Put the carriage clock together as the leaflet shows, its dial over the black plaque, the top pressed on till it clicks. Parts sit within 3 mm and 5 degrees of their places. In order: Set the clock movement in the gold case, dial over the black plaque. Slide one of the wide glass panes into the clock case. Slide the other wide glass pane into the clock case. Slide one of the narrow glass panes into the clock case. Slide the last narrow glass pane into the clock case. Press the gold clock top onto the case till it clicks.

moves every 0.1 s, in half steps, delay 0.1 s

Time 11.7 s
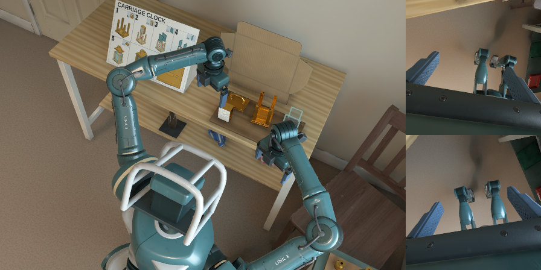C556 R569785411500600499563499422110e590743340 L520766473500600500562501422110e449729455

hold
B502501501
B506505503
B512511506
B517517510
B523522513
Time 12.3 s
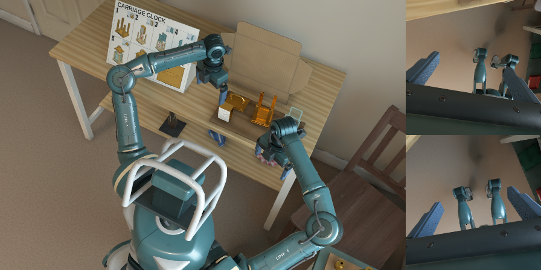C556 R569785416500600500564500423110e591743344 L520766478500600501563501422110e449729458

B528525515
B532530517
B535533519
B538535521
B539536522
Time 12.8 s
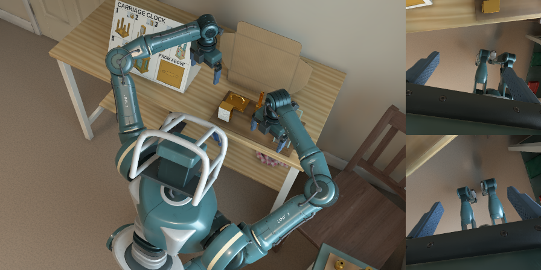C556 R568785444500600499569499427110e594743371 L514766502500600500568501427110e445729476

B540538522
B540538522
B540538522
B538536521
B535533520
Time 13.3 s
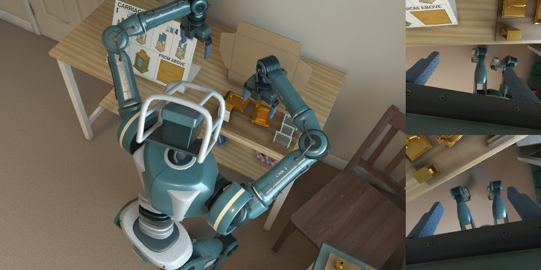C556 R564785476500600499574499433110e595743409 L506766530500600500573501432110e439729501

B531529518
B527525515
B523521512
B518517510
B512511507
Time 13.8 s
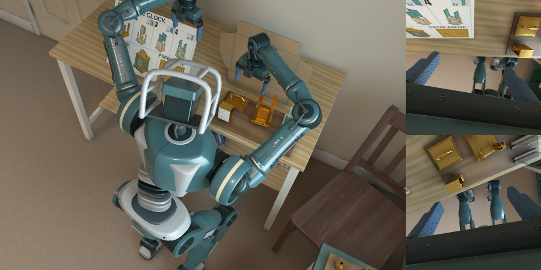C556 R558785504500600499578499438110e594743437 L497766555500600500577500437110e432729520

B506506504
hold
hold
hold
hold
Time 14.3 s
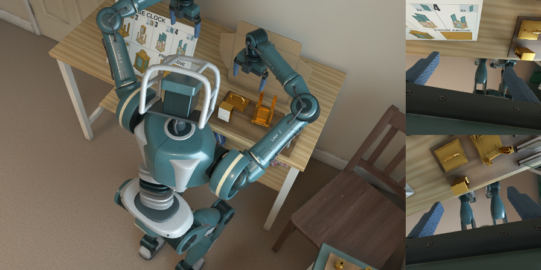C556 R557785507500600499579499439110e594743443 L496766558500600500578501438110e430729524

hold
R492514500500516500460
R481530502500532500460
R471546502500548500460
R467552503500558500460
R467556503500562500462e487496512
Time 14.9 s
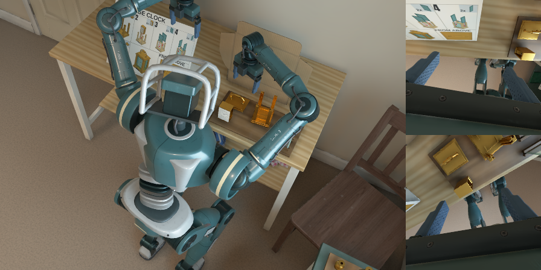C556 R554791508501600500564499423087e593744445 L496766558500600500578501438110e430729524

R465556503500562500500e485494513
R465556503502562500500e483496515
R465558503502562502500e482498517
R469558504500562502500
R472558504500562502500
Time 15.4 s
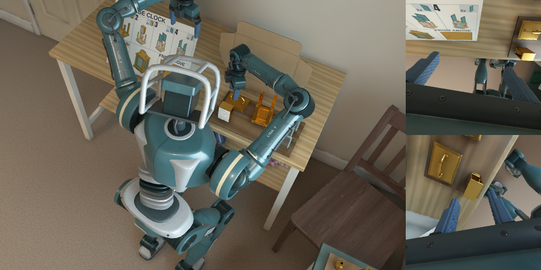C556 R545806509500600500512500401049e589743449 L496766558499600500578501438110e430729524

R481560502500562500500
R492560500500558500500
R498548500502546500500
R500534498502532500500
R500516500500518500500e494496501
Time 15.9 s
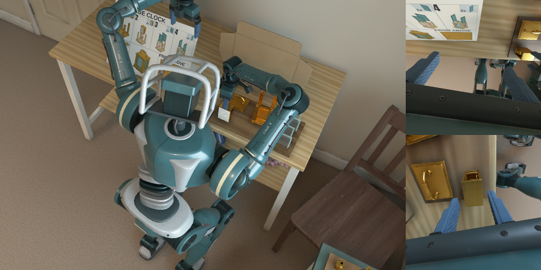C556 R541821509500600500461500408049e585744453 L496766558499600500578501438110e430729524

R500506500
hold
hold
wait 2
R500502500
R500506500
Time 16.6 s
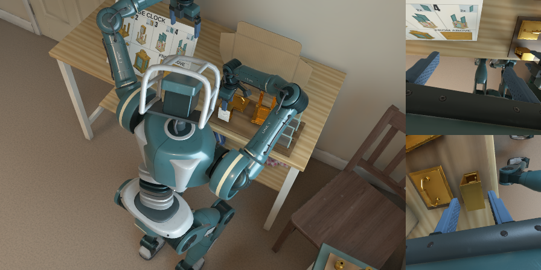C556 R541823509500600500453500412049e584744454 L496766558500600500578501438110e430729524

R500512500
R500512500
R500512500
R500512500
R500512500
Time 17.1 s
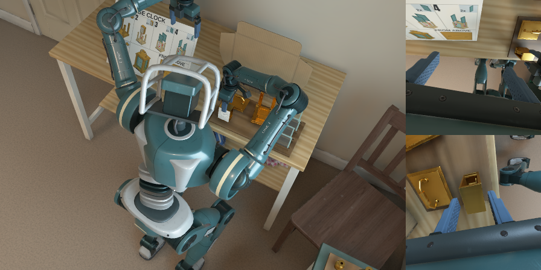C556 R541826509500600500453500412049e585745454 L496766558500600500578501438110e430729524

R500512500500502500500
R500512500
R500512500
R500512500
R500512500
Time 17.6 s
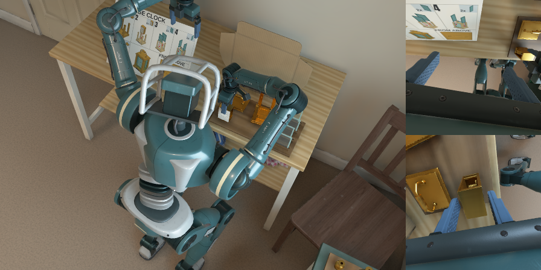C556 R541829509500600500453500412049e585746455 L496766558500600500578501438110e430729524

R500510500
R500506500
hold
hold
R500500500500500500460
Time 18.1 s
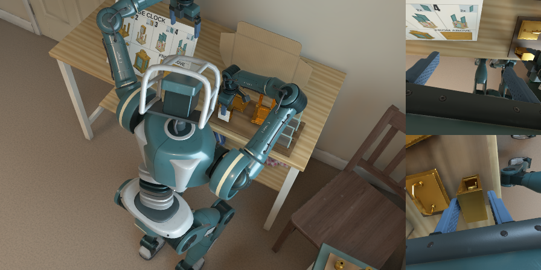C556 R541831509500600500453500412049e585747456 L496766558500600500578501438110e430729524

R500500500500500500460
R500500500500500500460
R500500500500500500490
R500500500500500500490
R500482500500502500490
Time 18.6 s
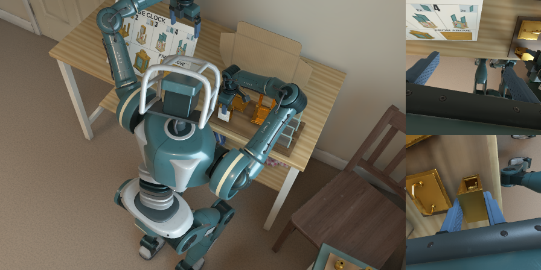C556 R541831509500600500453500412036e585747456 L496766558500600500578501438110e430729524

R500454500500504500500
R502424502502520500500
R502402500500542500500e486450468
R500392500500556500500e477442464
R500392502500558500500e475446466
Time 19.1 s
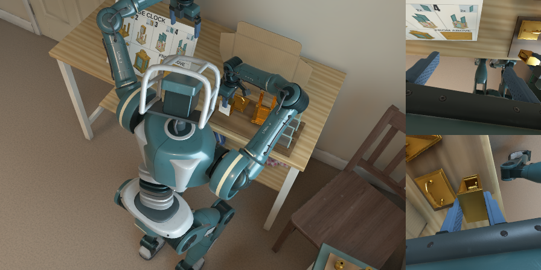C556 R541817509500600500439500420036e584741451 L496766558499600500578501438110e430729524

R518410502500558500500
R542432503500560500500
R571462503500560500500
R593484503500560500500
R605498506500558500500
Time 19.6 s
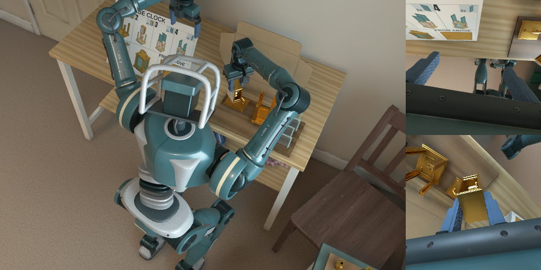C556 R549797510500600500407500464036e581731443 L495766558500600500578501438110e430729524

R607500504500558500500e521502478
R604502504500558500500
R599502505500558498500
R577512504498548500500e528522496
R543520501500534500500e524522501
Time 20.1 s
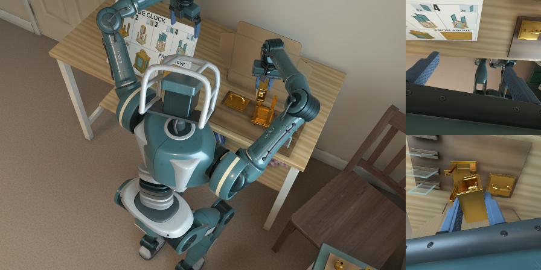C556 R576797511500600500402500518036e588733437 L496766558500600500578501438110e430729524

R516518501500520498500e512512501
R504506501
hold
hold
R498518500
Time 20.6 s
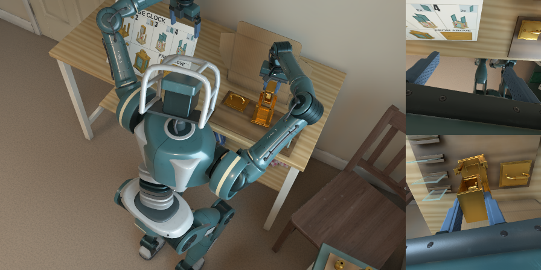C556 R582800511500600500406500534036e591736437 L496766558500600500578501438110e430729524

R498540500
R498558500500500502500e523530509
R498566500e526536512
R496570499
R496566499498500500500
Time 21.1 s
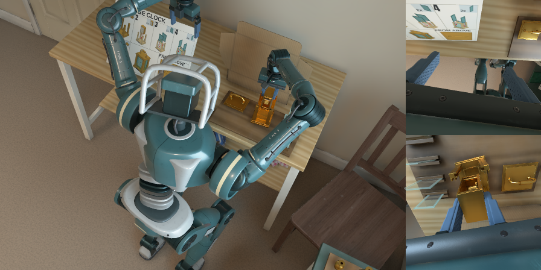C556 R582809511500600500406500534036e595741439 L496766558500600500578501438110e430729524

R498552500
R498536500
R498518500
hold
hold
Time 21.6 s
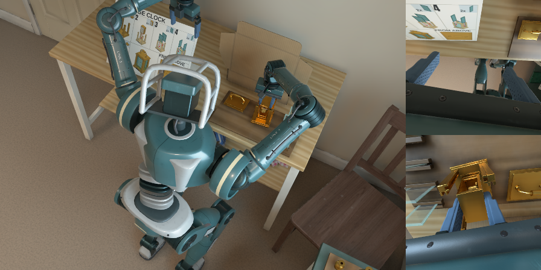C556 R582824511500600499406500534036e596746442 L496766558499600500578501438110e430729524

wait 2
R502500500
R502502500
R502506500
R500508500
R500510500
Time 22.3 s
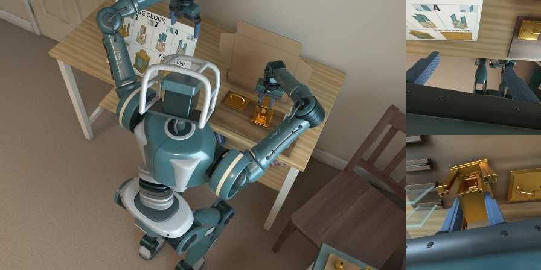C556 R582825511500600499406500534036e597746442 L496766558500600500578501438110e430729524

R498510500
hold
R500498500
hold
hold
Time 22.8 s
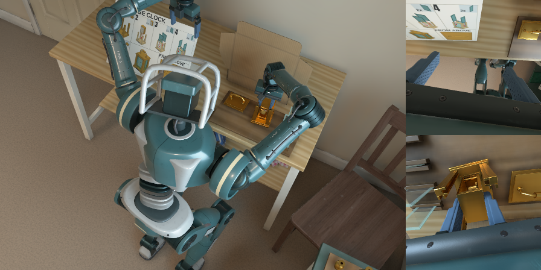C556 R582827511500600499406500534036e597747443 L496766558500600500578501438110e430729524

hold
hold
hold
R500498498500500500510
R500500498
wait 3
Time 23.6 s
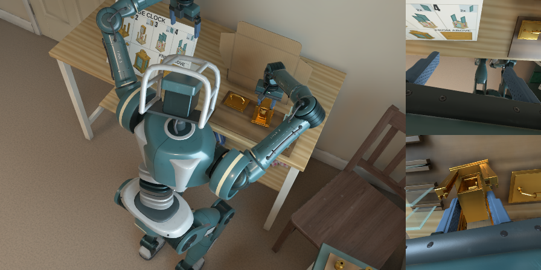C556 R582826511500600499406500534046e597747443 L496766558500600500578501438110e430729524

R500482500
R500456500
R501436494500490500500
R505430485500470500500
R515446466502454500500
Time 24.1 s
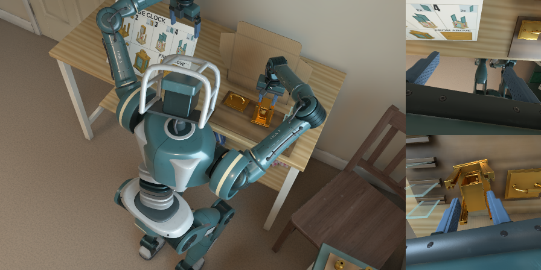C556 R582817510500600499404500529046e597744440 L496766558500600500578501438110e430729524

R525476442502442500500
R530496427502438500500
R530500425502438498500e535508422
R530500425500438498500
R531500423500438498500
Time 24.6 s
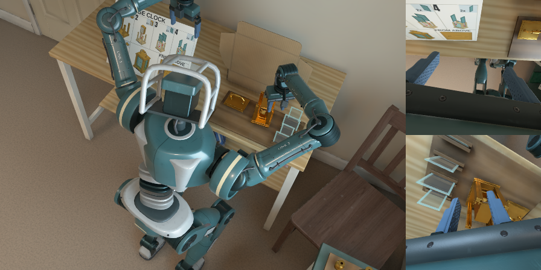C556 R588812496500600501402500481046e605744423 L496766558500600500578501438110e430729524

R531500423500438498500
R531500423500436498500
R526512434500438498500
R521528451500440498500e513530450
R513538470498446498500
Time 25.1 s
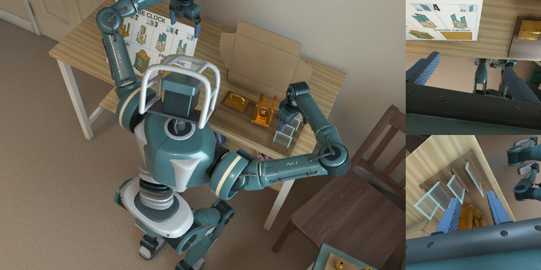C556 R596813475501600503432503427046e612752401 L496766558500600500578501438110e430729524

R504538489498460498500
R500528498500476498500
R500512500500492500500
hold
hold
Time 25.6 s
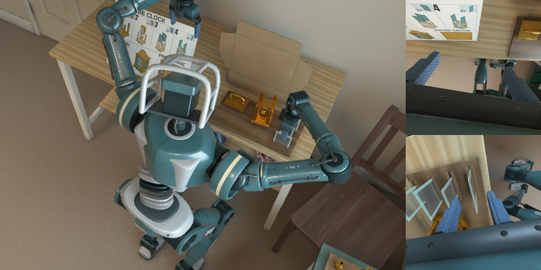C556 R597820472501600503453503412046e613756398 L496766558500600500578501438110e430729524

R500502502500500500470
R500512502
R498522502
R498524502
R500520502
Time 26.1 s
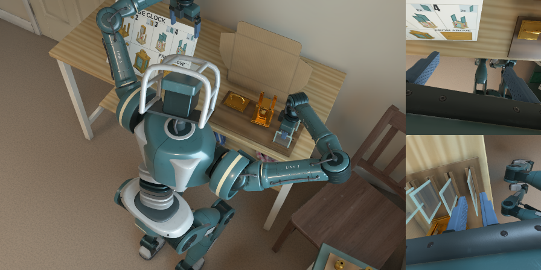C556 R597823472501600503453503412018e614757398 L496766558500600500578501438110e430729524

R500510500
hold
hold
R500500500
R500500500500500500484
hold
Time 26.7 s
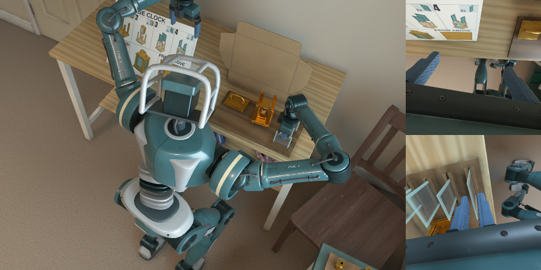C556 R597825473501600503453503412016e614758399 L496766558500600500578501438110e430729524

hold
hold
R500496500
R500472500500498500500
R500444500500490500500
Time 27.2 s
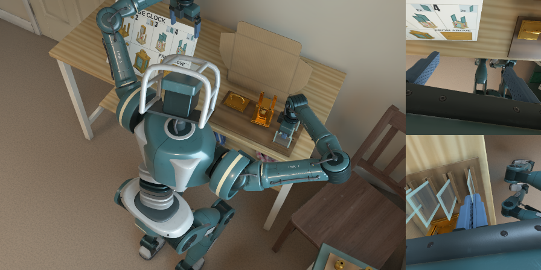C556 R597824472501600503453503412002e614758399 L496766558499600500578501438110e430729524

R500422502500470498500e489476494
R502410502500452498500e487470495
R502404500500442498500e487472495
R500404502501438496500
R493418513501438496500
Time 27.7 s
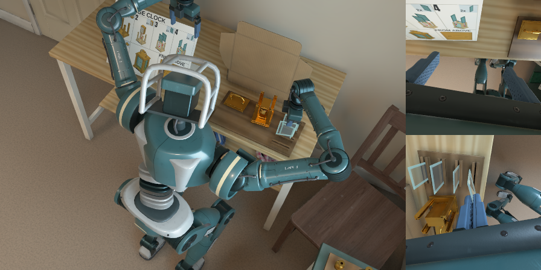C556 R597802473501600504488504401002e611752397 L496766558500600500578501438110e430729524

R484434527499440496500
R470464553499440496500
R458488573501440496500e486478575
R453500584501438496500e482482584
R451500586501438496500e479488588
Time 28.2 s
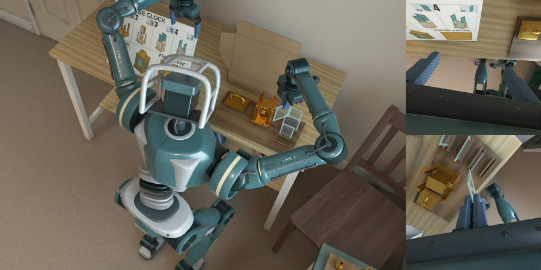C556 R590790485502600505544503410002e609746408 L496766558499600500578501438110e430729524

R451500586503438497500e477494587
R452500584503440497500
R452502582501440496500
R458506573501444496500
R471516549501454496500
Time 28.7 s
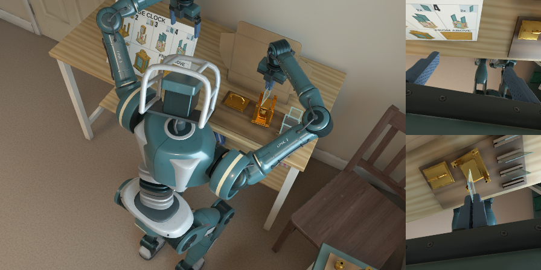C556 R577791507502600506585501447002e602745432 L496766558499600500578501438110e430729524

R484522525503468497500
R496516507502484498500
hold
hold
hold
R500500502498500500500
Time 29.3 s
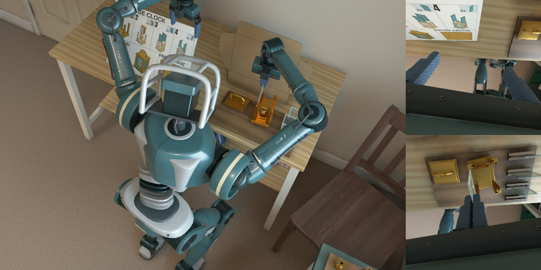C556 R574794512503600508594500466002e600748439 L496766558500600500578501438110e430729524

R498504502
R498508502498500498500
R500510502
R500508500
R498506498498500502500
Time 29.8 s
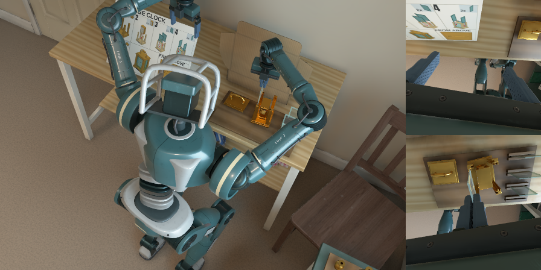C556 R574796513504600507594499466002e600748440 L496766558500600500578501438110e430729524

R500504500496500501500
R501506504493500503500
R501506504491500502500
R503508505491500502500
R501506504493500503500
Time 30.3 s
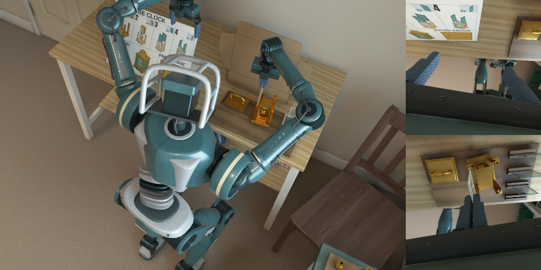C556 R574797514502600502594498466002e599749442 L496766558499600500578501438110e430729524

hold
R500500500
hold
hold
R500520500498500500500e500502500
R500542500e504510501
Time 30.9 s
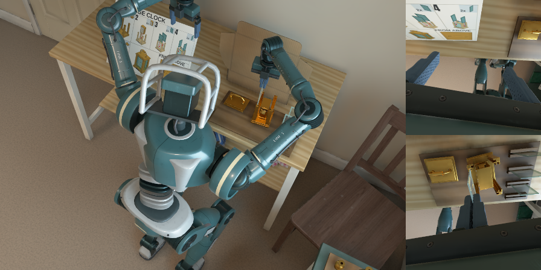C556 R574798514501600499594499466002e598750444 L496766558500600500578501438110e430729524

R500558500e510520502
R500560498e512524502
R500560498e511524504
R500558500e509524506
R500546500e505518507
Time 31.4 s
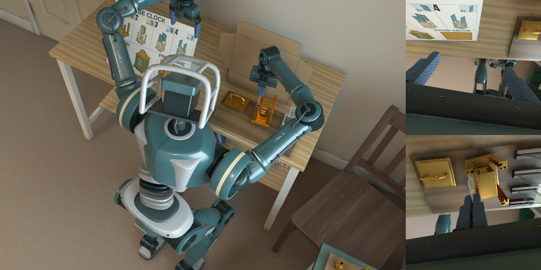C556 R575812514501600499594498466002e600754444 L496766558500600500578501438110e430729524

R500530500
R498520498
R500518498
hold
R500502500
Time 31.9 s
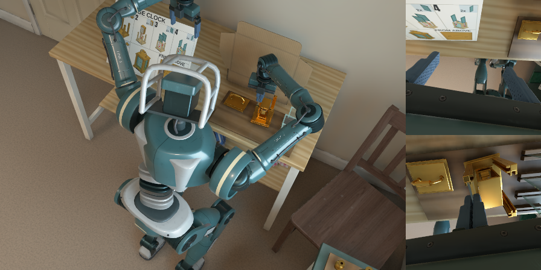C556 R575820514501600499594498466002e602758445 L496766558500600500578501438110e430729524

hold
hold
R500502500500500500514
hold
R500500500
hold
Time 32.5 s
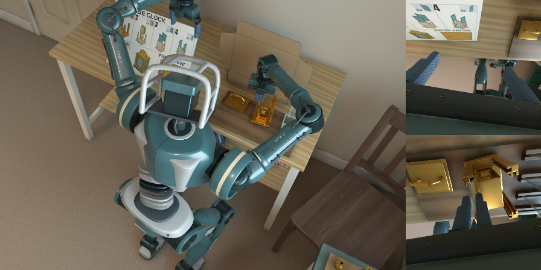C556 R574821514501600499594498466014e602758445 L496766558500600500578501438110e430729524

R500486500500504500500
R500462500502508500500
R507452495502522500500
R523462487500542500500
R537478479502556500500
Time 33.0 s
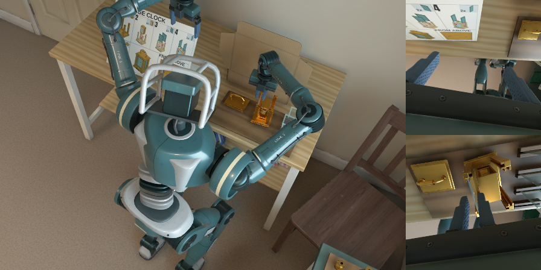C556 R575815514501600499591499458016e601756444 L495766558500600500578501438110e430729524

R549492474502560500500e517486461
R556498469502562500500
R556500469502562500500
R554502468500560500500
R556502467500560500500
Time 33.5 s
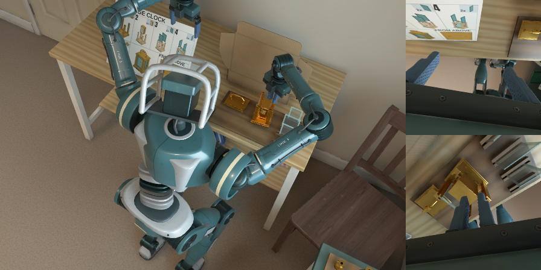C556 R587812507501600501556500417016e606753434 L496766558500600500578501438110e430729524

R556500467502560500500e513494458
R556500467502560500500
R554500468502560500500
R553502470502560500500
R544512477502560500500
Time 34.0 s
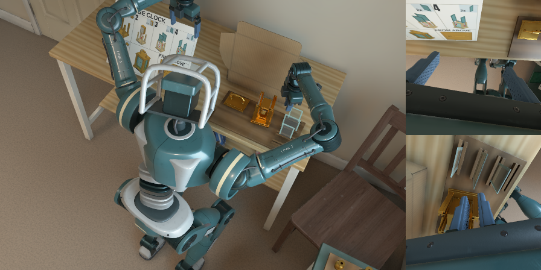C556 R602812498501600502503502400016e610752423 L496766558500600500578501438110e430729524

R528532485502558500500
R512540492500550500500e503504495
R505536497500538500500
R500522500502524500500
hold
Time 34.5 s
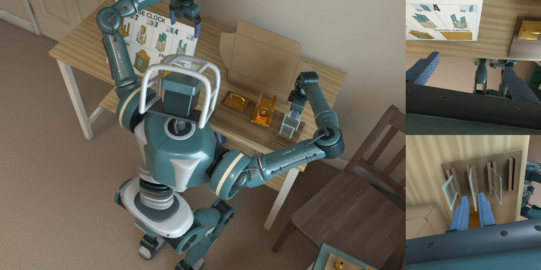C556 R609819494501600502456503410016e611754419 L496766558500600500578501438110e430729524

R500502500500502500500
hold
hold
R500512500500498500500
R500524502
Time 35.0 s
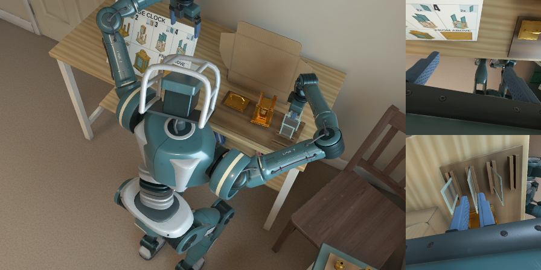C556 R609820494501600503452503412016e611754419 L496766558500600500578501438110e430729524

R500526500
R500522500
hold
R500504500
hold
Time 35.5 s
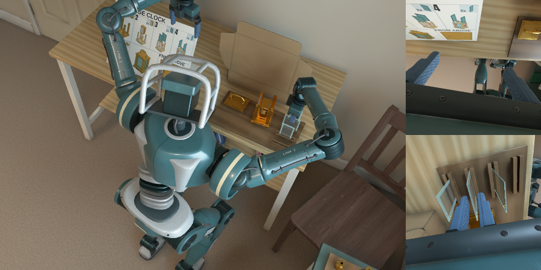C556 R609826495501600503453503412016e612756419 L496766558500600500578501438110e430729524

hold
R500500500500500500484
hold
hold
hold
R500486500500498500500
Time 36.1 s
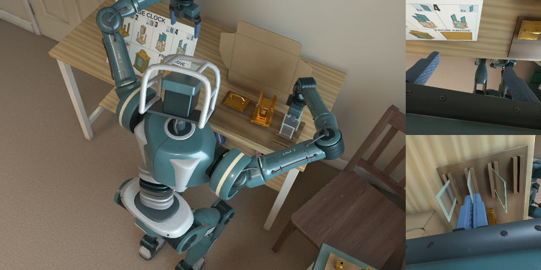C556 R609826495501600503453503412002e612756419 L496766558500600500578501438110e430729524

R502460500500494500500
R502438500500480500500
R500430500500460498500e491478494
R500430500500444498500e490478498
R500428502500440498500
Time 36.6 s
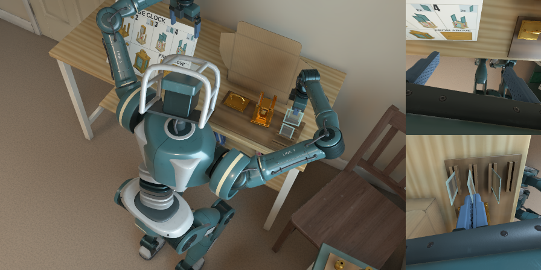C556 R609813494501600503472503404002e611753418 L496766558499600500578501438110e430729524

R500430502500440498500
R500430502501438496500
R497434503501438496500
R491442506501438496500
R476458515499440496500e487484514
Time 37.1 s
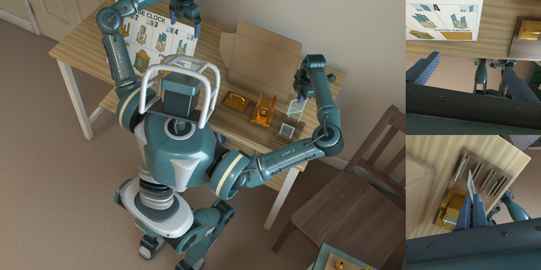C556 R608794495502600505529504404002e609749418 L496766558500600500578501438110e430729524

R458480526499440496500
R444494533501440496500
R439500536501440496500
R441502537501440496500
R446506533501440496500
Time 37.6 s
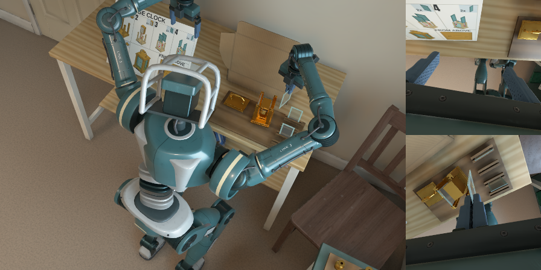C556 R596790503503600506575502434002e606747425 L496766558499600500578501438110e430729524

R458512524501448496500e491502525
R477518513500462498500e497504514
R491516506500476498500
R500510502500490500500
hold
